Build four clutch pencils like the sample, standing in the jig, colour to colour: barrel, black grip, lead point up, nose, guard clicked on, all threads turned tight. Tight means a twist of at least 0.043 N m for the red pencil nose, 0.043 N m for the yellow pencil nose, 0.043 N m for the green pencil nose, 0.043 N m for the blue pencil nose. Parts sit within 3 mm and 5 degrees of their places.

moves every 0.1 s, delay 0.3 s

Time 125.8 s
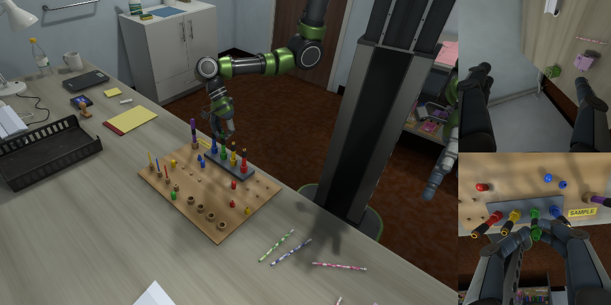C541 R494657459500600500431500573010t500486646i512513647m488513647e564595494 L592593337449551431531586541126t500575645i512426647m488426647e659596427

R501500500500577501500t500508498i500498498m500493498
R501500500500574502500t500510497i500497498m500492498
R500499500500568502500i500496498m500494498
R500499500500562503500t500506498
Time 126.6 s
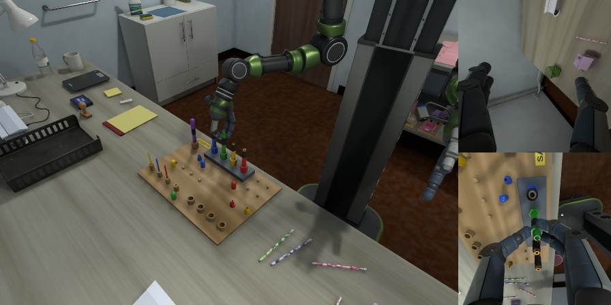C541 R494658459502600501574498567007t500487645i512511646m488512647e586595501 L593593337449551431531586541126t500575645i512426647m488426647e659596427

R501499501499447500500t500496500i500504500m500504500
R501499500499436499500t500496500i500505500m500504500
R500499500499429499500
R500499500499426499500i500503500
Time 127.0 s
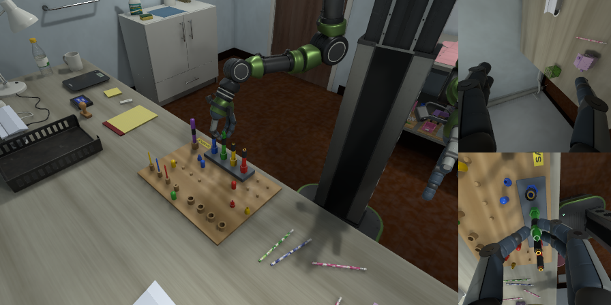C541 R494657459501600501566499575012t500484645i512513646m488515647e586595502 L593593337449551431531586541126t500575645i512426647m488426647e659596427

R500498500498425499500
R500498500498425499500
R500498501499434499500t500505500i500495500m500494499
R501499501500455499500i500495500
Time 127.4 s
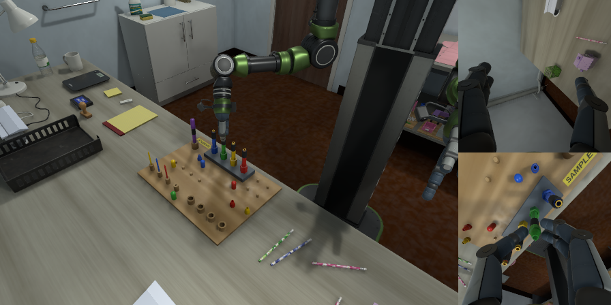C541 R494658459500600501491499600019t500481645i512517646m488518647e577596498 L593593337449551431531586541126t500575645i512426647m488426647e659596427

R501499501500487499500i500495500m500494500
R501500501501525499500t500505500i500495500m500495500
R501500501501554500500t500499500i500495500m500501500
R501500501501570500500t500499500i500495500
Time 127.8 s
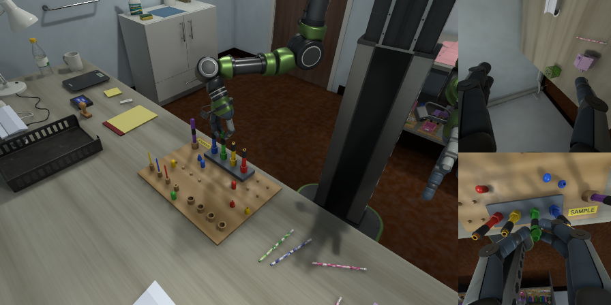C541 R494657459500600500429500570012t500485645i512514647m488514646e565595494 L592593337449551431531586541126t500575645i512426647m488426647e659596427

R501500500500575501500t500502499i500500499m500498499
R501500500500576501500t500506498i500498499m500495499
R501500500500574502500t500509497i500497498m500492498
R500499500500569502500m500492497
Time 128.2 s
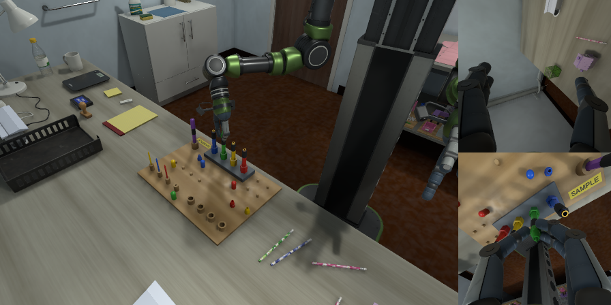C541 R494658459501600501480499598010t500484646i512509647m488515647e571596496 L593592337449551431531586541126t500575645i512426647m488426647e659596427

R500499500500563503500i500496499
R499498499499547503500i500497499m500491497
hold
R500499500500510501500t500506498i500498499m500492497
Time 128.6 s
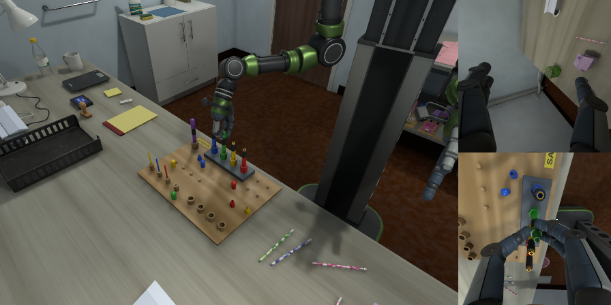C541 R494658459502600501560498580007t500487645i512508645m488514647e584595500 L593593337449551431531586541126t500575645i512426647m488426647e659596427

Rt500504499i500499500m500493498
hold
hold
Rt500505498i500499500
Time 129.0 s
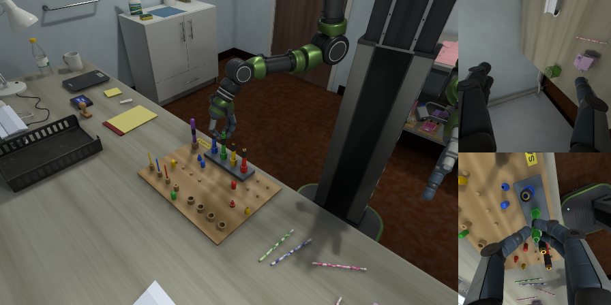C541 R494657459500600500582500557007t500487645i512508646m488514647e587595502 L593593337449551431531586541126t500575645i512426647m488426647e659596427

hold
hold
R501500501
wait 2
R501500501499499501500t500504499m500494498
R501499501499496501500t500502499i500500499m500498499
R501499501499480501500t500499500i500501500m500501500
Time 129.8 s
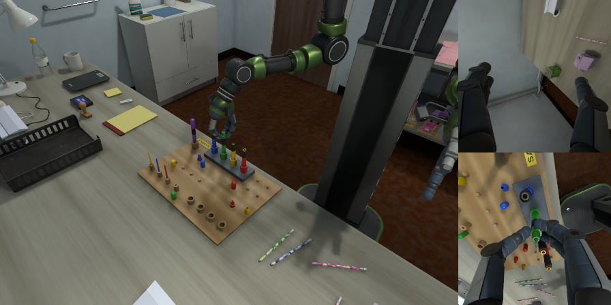C541 R494658459500600500582499557007t500487645i512508646m488514647e587595502 L593593337449551431531586541126t500575645i512426647m488426647e659596427

R501499500500462500500t500498500i500502500m500502500
R500500500500446500500t500497500i500503500m500503500
R500499500500436500500t500496500i500505500m500504500
R500499500499429500500t500495500i500507501
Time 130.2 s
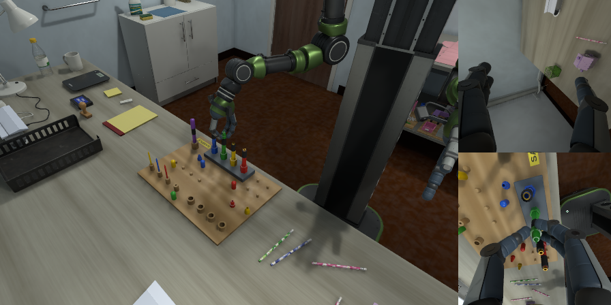C541 R494658459500600500575500566009t500485646i512509646m488515647e588595502 L593593337449551431531586541126t500575645i512426647m488426647e659596427

R500498500499426500500t500498500i500506501
R500499500499425500500
R500499501500425499500m500500499
R500498501500436499500t500505500i500495500m500493499
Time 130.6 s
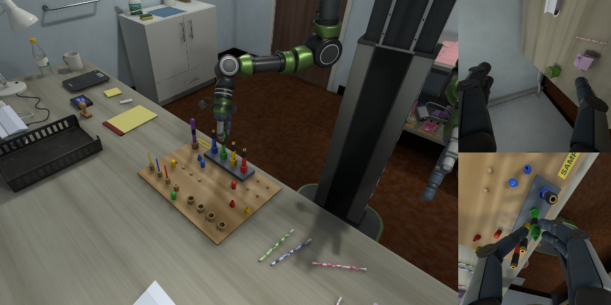C541 R494658459500600500510500599018t500481646i512515646m488518647e581595499 L593593337449551431531586541126t500575645i512426647m488426647e659596427

R501498501500458499500t500505500m500494500
R501499501500491499500t500505500i500494500m500495500
R501500501500528499500t500506500i500494500m500495500
R501500501500556500500t500500499i500494500m500500499
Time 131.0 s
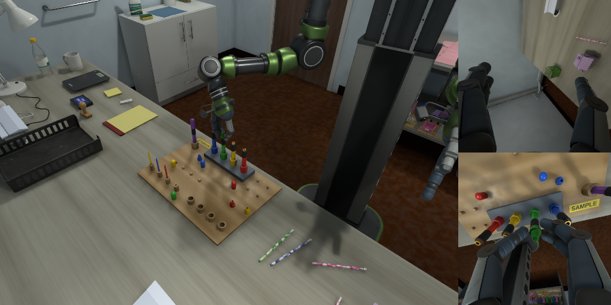C541 R494658459499600500434500575015t500483646i512515647m488516647e567595495 L593593337449551431531586541126t500575645i512426647m488426647e659596427

R501500500500571500500t500502499i500499499m500498499
R501500500500575500500t500505498i500498498m500496498
R501500500500577501500t500509497i500497498m500493498
R500500500500574501500
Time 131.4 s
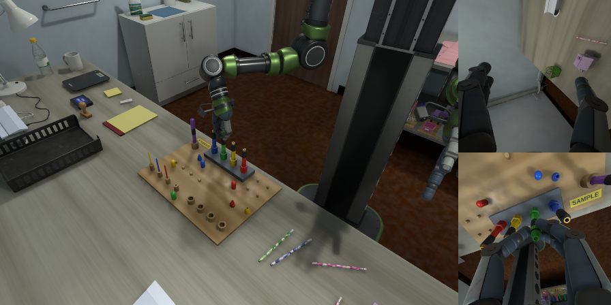C541 R494658459500600500460500592009t500485646i512509647m488514647e569596495 L593592337449551431531586541126t500575645i512426647m488426647e659596427

R500499500500569502500i500496499m500493498
R500499500499562502500t500506498m500494498
R500499500499544503500t500502499i500498499m500498499
R499499500499522502500t500499500i500501500m500501500
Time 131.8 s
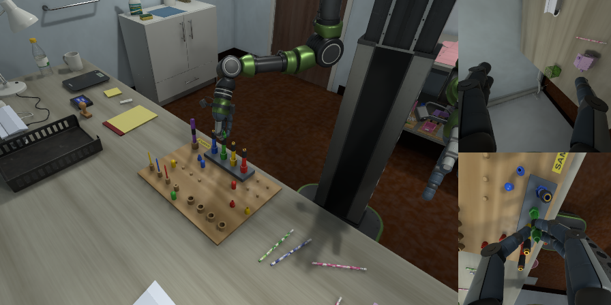C541 R494658459501600501546499589007t500487645i512509646m488513647e582595499 L593593337449551431531586541126t500575645i512426647m488426647e659596427

R500499500500492501500t500498500i500502500m500502500
R501499500500467500500t500497500i500504500m500503500
R501499500500449500500t500496500i500505500m500504500
R500499501500438500500m500504500
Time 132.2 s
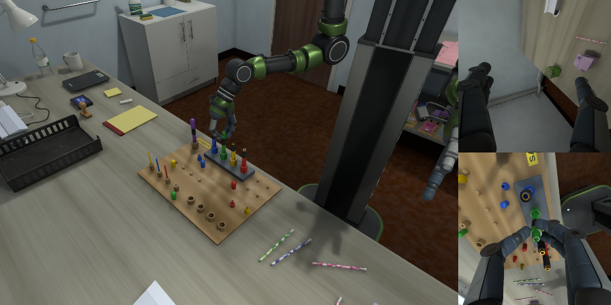C541 R494658459500600499581500559009t500486645i512510646m488514647e587595502 L593593337449551431531586541126t500575645i512426647m488426647e659596427

R500499500499431500500i500505500m500502500
R500499500499426500500
R500498500499425500500t500499500
R500498501499425500500
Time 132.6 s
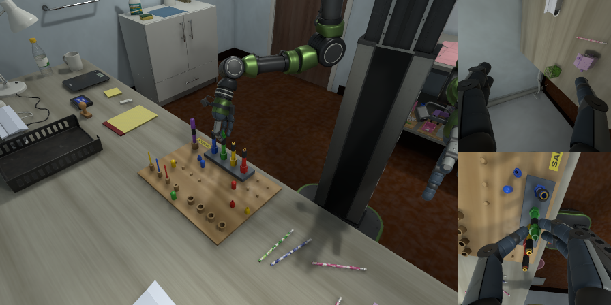C541 R494658459500600501535499594017t500482645i512515646m488518647e584595500 L593593337449551431531586541126t500575645i512426647m488426647e659596426

R501498501500432499500t500505500i500496500m500494500
R501499501500453499500t500505500
R501499501500483499500t500505500i500496500m500494500
R501500501500521499500t500505500i500496500m500494500
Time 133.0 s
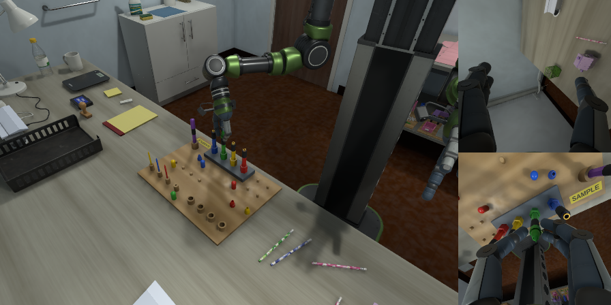C541 R494658459499600500451500587020t500481645i512517646m488519647e571596496 L593593337449551431531586541126t500575645i512426647m488426647e659596427

R501500501500551500500t500500499i500496500m500499499
R501500501500569500500t500499500i500496500
R501500500500575500500t500503499i500499500m500496499
R501500500500577500500t500508498i500499499m500494498
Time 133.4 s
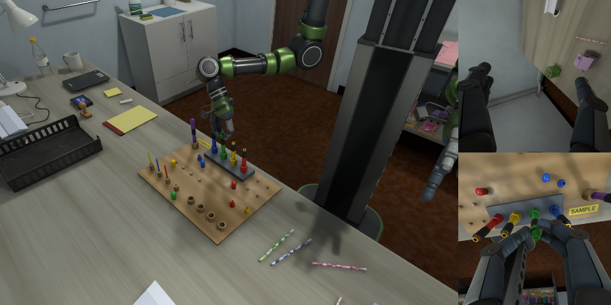C541 R494658459500600500439500580009t500486646i512513646m488513648e566595495 L593593337449551431531586541126t500575645i512426647m488426647e659596427

R500500500500575501500t500510497i500498499m500492498
R500499500500570502500i500497498
R500499500499564502500t500507498
R500499500499548502500t500503499i500498499m500497499
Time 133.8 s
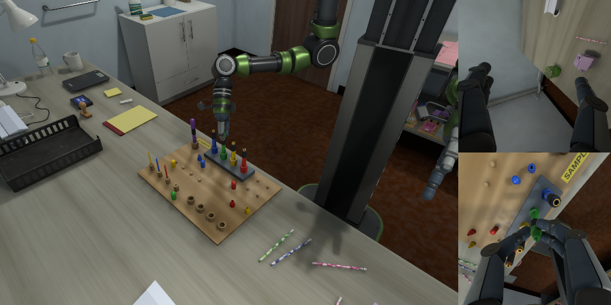C541 R494658459501600501521499598007t500487645i512511646m488512647e578596498 L593592337449551431531586541126t500575645i512426647m488426647e659596427

R499498500t500499500i500500501m500500499
R500499500500498501500t500498500i500502501m500502500
R501499500500472501500t500497500i500503500m500503500
R501500500500453500500t500496500i500504500m500504500
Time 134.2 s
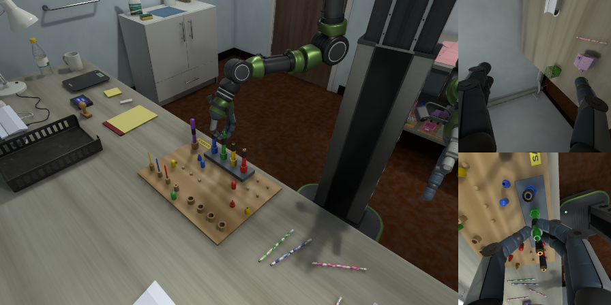C541 R494658459501600499579500561007t500487646i512511646m488513647e587595502 L593593337449551431531586541126t500575645i512426647m488426647e659596427

R501499500500440500500t500496500i500505500m500504500
R500499500499432500500
R500498500499427500500t500498500
R499498500499425500500
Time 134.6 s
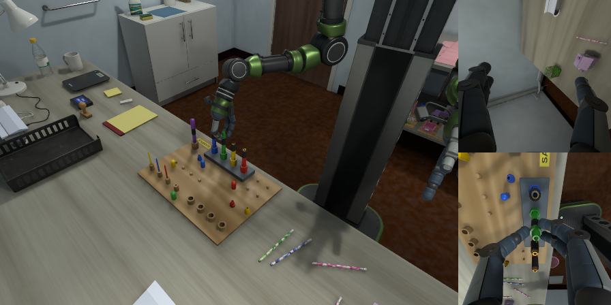C541 R494658459500600500556500583015t500483646i512515647m488516647e586595501 L593593337449551431531586541126t500575645i512426647m488426647e659596427

R500498501499424500500
R500499501500428499500t500505500i500495500m500495500
R501499501500448499500t500506500m500494500
R501499501500476499500i500495500m500494500
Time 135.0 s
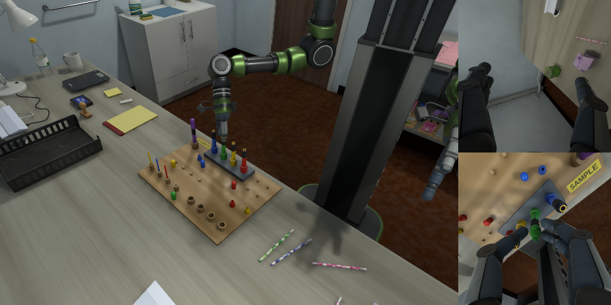C541 R494658459499600500475500597020t500481646i512518647m488518647e575596497 L593593337449551431531586541126t500575645i512426647m488426647e659596427

R501499501500515499500t500506500i500494500m500494500
R501499501500546500500t500501500i500494500m500499500
R501500501501567500500i500494500m500499499
R501500500500574500500t500504498i500499499m500495498
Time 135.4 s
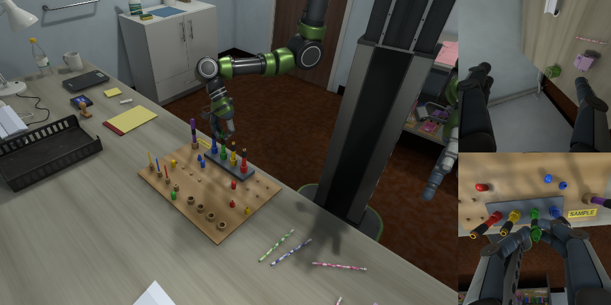C541 R494658459500600499429500570010t500486646i512513647m488514648e565595494 L592593337449551431531586541126t500575645i512426647m488426647e659596427

R501500500500577500500t500509496i500498498m500492497
R501500500499576501500t500511496i500497498m500491497
R500500500499571502500i500495498
R500499500499565502500t500508497
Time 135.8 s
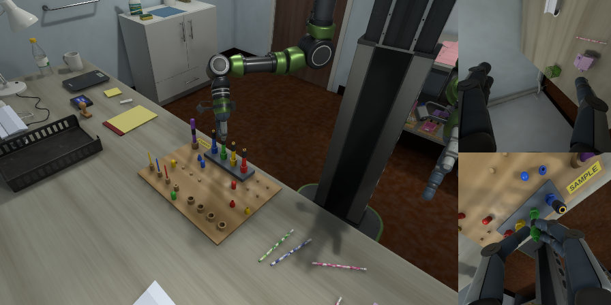C541 R494658459501600501495499600008t500486646i512510647m488513647e574596497 L593592337449551431531586541126t500575645i512426647m488426647e659596427

R499499500499552502500
R499499499500532502500
R499499499500514502500
R500499500500504501500
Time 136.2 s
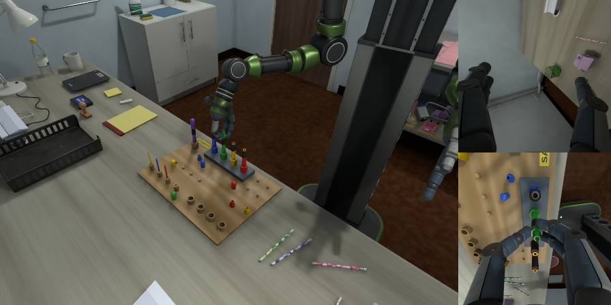C541 R494658459501600500570499572006t500488645i512510647m488512647e586595501 L593593337449551431531586541126t500575645i512426647m488426647e659596427

hold
R501499501
Rt500506498i500496498m500494498
R502499501500499500500t500502499i500499499m500498499
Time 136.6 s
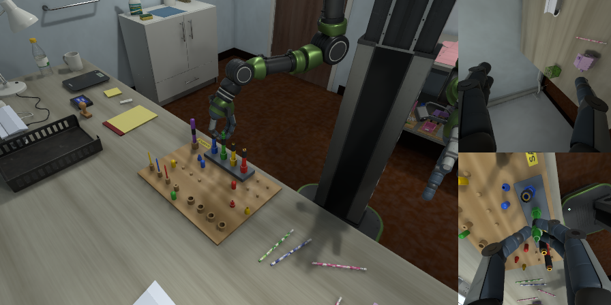C541 R494658459500600499582501557006t500488645i512510647m488513647e587595502 L593593337449551431531586541126t500575645i512426647m488426647e659596427

R502499501501495500500t500499500i500501500m500501500
R502499501501480499500t500498500i500502500m500502500
R502499501501462499500t500497500i500503500m500503500
R501499501500447499500t500496500i500505500m500504500
R501499500499436500500t500495500i500506500m500505500
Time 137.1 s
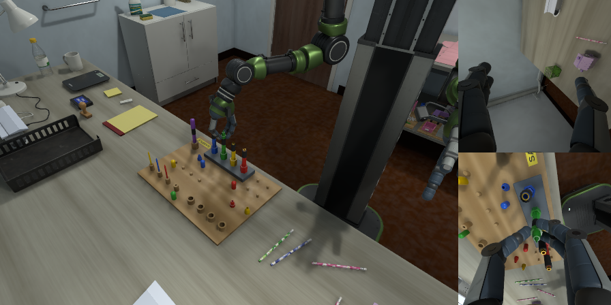C541 R494658459500600500582501558008t500487646i512511646m488513647e588595503 L593593337449551431531586541126t500575645i512426647m488426647e659596427

R500499500499429500500m500503499
R500499500499426500500t500498500m500501499
R500498501499425499500i500501500
R500498501499425498500
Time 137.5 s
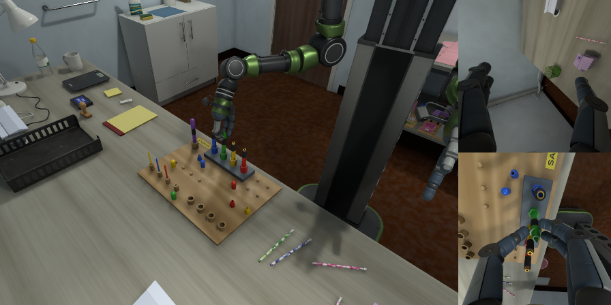C541 R495658459501600501541499591017t500482646i512515647m488517647e583595500 L593593337449551431531586541126t500575645i512426647m488426647e659596427

R500498501499435498500t500506500i500495500m500495500
R501499500500458499500
R501499500500491499500t500506500i500495500
R501500501501528500500t500506500i500495500m500495500
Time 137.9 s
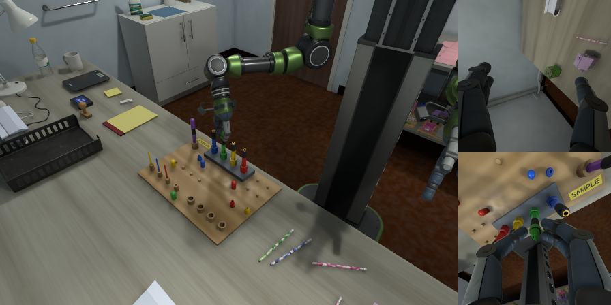C541 R494658459499600501467499594020t500481646i512518647m488518646e570596496 L593593337449551431531586541126t500575645i512426647m488426647e659596427

R501500501501556500500t500504500i500495500m500495500
R501500501500571501500t500500499i500498500m500499500
R501500501500576501500t500505498i500498499m500498499
R501500500500577501500t500508496i500496498m500496498
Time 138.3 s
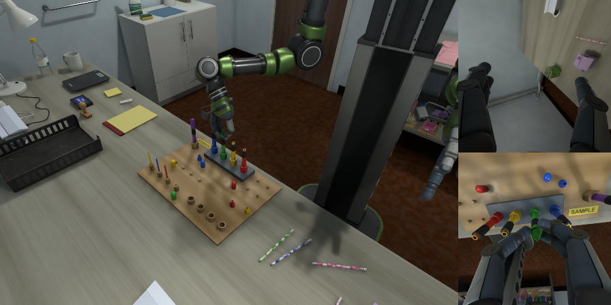C541 R494658459500600500436500577010t500487646i512513647m488514647e566595495 L592593337449551431531586541126t500575645i512426647m488426647e659596427

R500500500500574501500t500509497m500495498
R500500500500568502500i500495498m500494498
R500499500499562503500t500506498m500495498
R500499500499544503500t500502499i500498499m500498499
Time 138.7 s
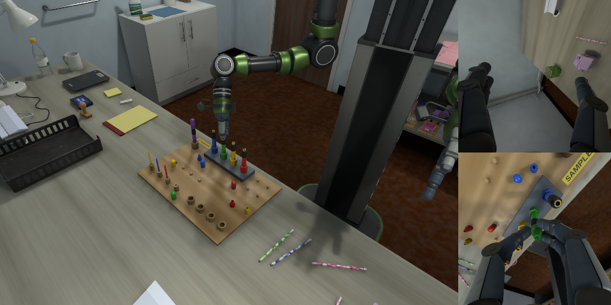C541 R494658459501600501515499599007t500488646i512512647m488513647e579596498 L593592337449551431531586541126t500575645i512426647m488426647e659596427

R500499500499522502500t500499500i500501500m500501500
R500499500500492501500t500498500i500502500m500502500
R501499501500467500500t500497500i500503500m500503500
R501499501500449500500t500496500i500504500m500504500
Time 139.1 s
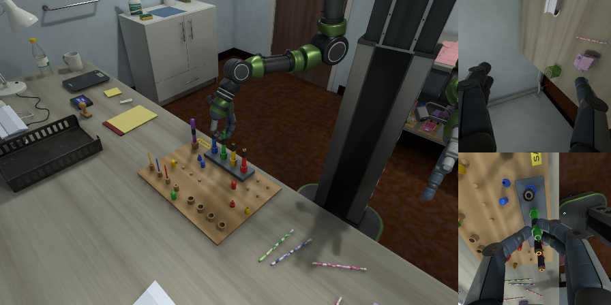C541 R494658459501600500578499563007t500488645i512512647m488513647e587595502 L593593337449551431531586541126t500575645i512426647m488426647e659596427

R500499501500437500500t500495500i500505500m500505500
R500499500499430500500m500502500
R499499500499427500500i500502500
R500499500499425499500
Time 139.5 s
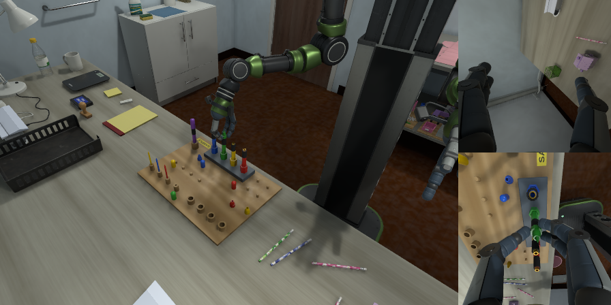C541 R495658459501600500560499580014t500485646i512515647m488516647e586595501 L593593337449551431531586541126t500575645i512426647m488426647e659596427

R500499500499425499500
R501498501500432498500t500506500i500495500m500494500
R501498501500453499500
R501498501500483499500i500495500m500494500
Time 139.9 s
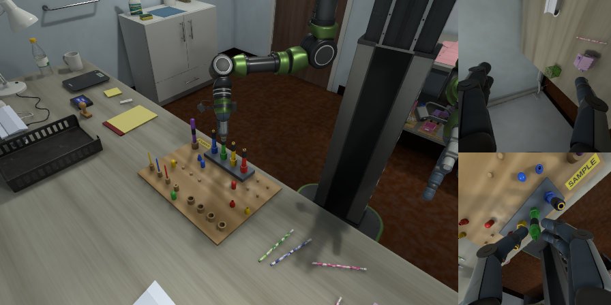C541 R494658459499600501482499598020t500481646i512518647m488518647e575596497 L593593337449551431531586541126t500575645i512426647m488426647e659596427

R501500501500521500500t500506500i500494500m500494500
R501500500500551500500t500501500i500494500m500499500
R501500501501569500500
R501500500500575500500t500505498i500498499m500496498
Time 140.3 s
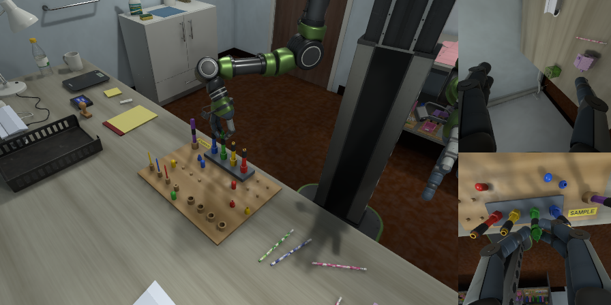C541 R494658459500600500429500570011t500486646i512514647m488514647e565595494 L592593337449551431531586541126t500575645i512426647m488426647e659596427

R501500500500577501500t500509496i500497498m500493497
R500500500500575502500t500510496m500492497
R500500500500570502500i500495498
R500500500500564502500t500507498m500493498
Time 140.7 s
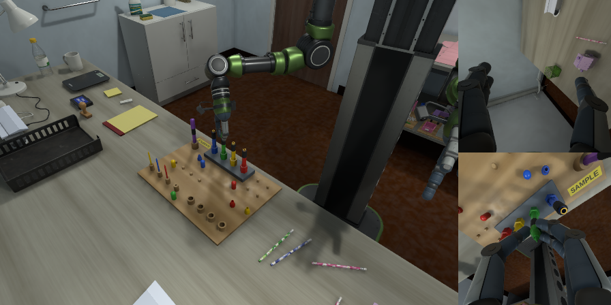C541 R494658459501600501488499599008t500486646i512510647m488513647e575596497 L593592337449551431531586541126t500575645i512426647m488426647e659596427

R500499500499548502500t500503499i500497499m500497499
Rt500499500i500501500m500501500
R500499500500498501500t500498500i500502500m500502500
R501499501500472500500t500497500i500503500m500503500
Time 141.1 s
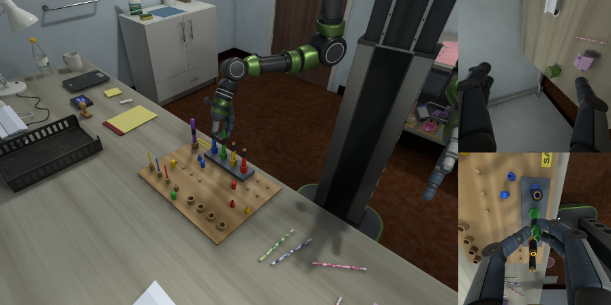C541 R494658459502600501566498575006t500488645i512511647m488512647e586595501 L593593337449551431531586541126t500575645i512426647m488426647e659596427

R501499501500453500500t500496500i500504500m500504500
R500499501499439500500t500495500i500506500m500505500
R500499500499431500500i500504500m500503500
R500499500499427500500
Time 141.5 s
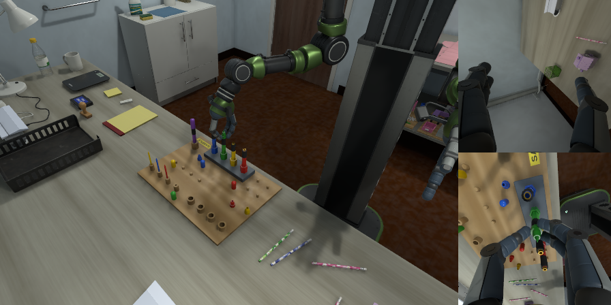C541 R494658459501600500574499567011t500485646i512513647m488514647e587595502 L593593337449551431531586541126t500575645i512426647m488426647e659596427

R500499500499425500500
R500499500499425499500
R500498501499429499500t500505500i500495500m500495500
R501498501500449498500t500506500i500494500m500494500
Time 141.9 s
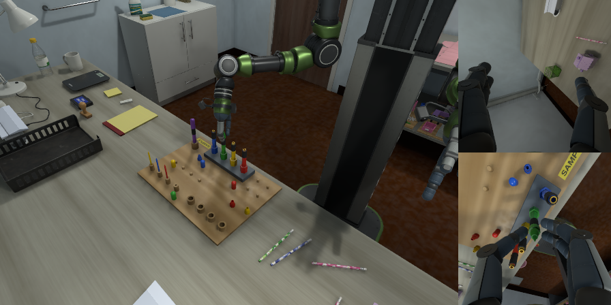C541 R494658459500600501508499600020t500481646i512518647m488518647e579596498 L593593337449551431531586541126t500575645i512426647m488426647e659596427

R501498501500475499500t500506500i500494500m500494500
R501499500501514499500t500506500i500494500m500494500
R501500500501546500500t500501499i500494499m500498499
R501500501500567500500t500500499i500497499
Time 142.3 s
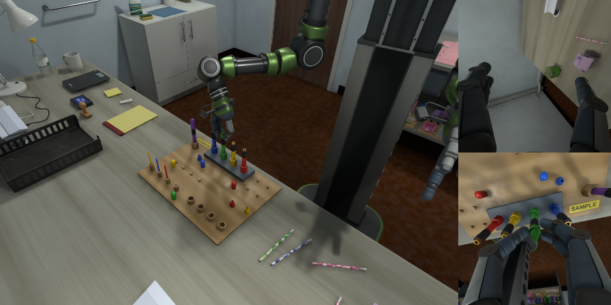C541 R494658459500600500433500574014t500484646i512515647m488515647e566595495 L593593337449551431531586541126t500575645i512426647m488426647e659596427

R501500501500575501500t500505498m500495498
R501500501500577501500t500510497i500497498m500493498
R500500500500576502500i500496498
R500500500500571502500i500495498
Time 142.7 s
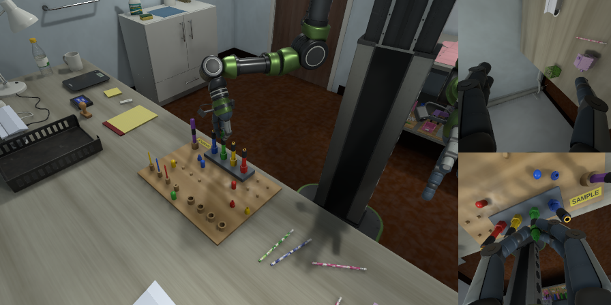C541 R494658459501600501462499593009t500485646i512510647m488513647e570596496 L593592337449551431531586541126t500575645i512426647m488426647e659596427

R500499500500565502500m500493497
R500499500499552502500
R500499500499533503500
hold
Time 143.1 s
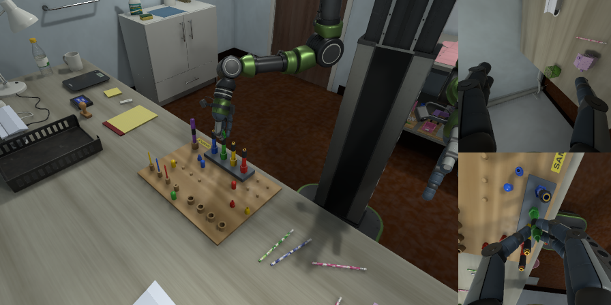C541 R494658459501600501547498588007t500488645i512511646m488512647e583595500 L593593337449551431531586541126t500575645i512426647m488426647e659596427

hold
hold
hold
Rt500504498i500498499m500495498
